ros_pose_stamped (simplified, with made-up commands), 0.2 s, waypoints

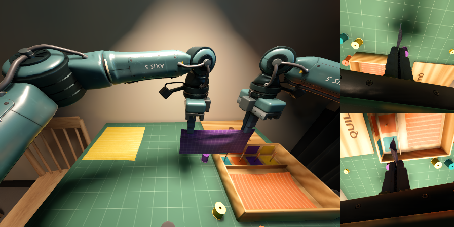R 417 -263 1019, 0 0 -100, -99 -11 0, 2. L 417 -73 1018, -1 1 -100, 99 -10 -1, 2. Base. Head -1 31. Camera 119 -1 1259, 86 -1 -52, -2 -100 0
right_pose: {position: {x: 0.4165, y: -0.2627, z: 1.0187}, orientation: {x: 0.745, y: -0.667, z: 0.000, w: 0.001}}
right_gripper: {position: 0.0017}
left_pose: {position: {x: 0.4168, y: -0.0730, z: 1.0181}, orientation: {x: -0.743, y: -0.669, z: 0.000, w: 0.006}}
left_gripper: {position: 0.0017}
base: {forward: 0.0000, left: 0.0000, turn_left: 0.000}
head: {pan: -0.015, tilt: 0.542}

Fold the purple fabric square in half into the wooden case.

right_pose: {position: {x: 0.3969, y: -0.2818, z: 1.0187}, orientation: {x: 0.745, y: -0.667, z: -0.001, w: 0.002}}
right_gripper: {position: 0.0000}
left_pose: {position: {x: 0.3972, y: -0.0914, z: 1.0187}, orientation: {x: -0.745, y: -0.667, z: 0.003, w: 0.003}}
left_gripper: {position: 0.0000}
base: {forward: 0.0001, left: 0.0000, turn_left: 0.000}
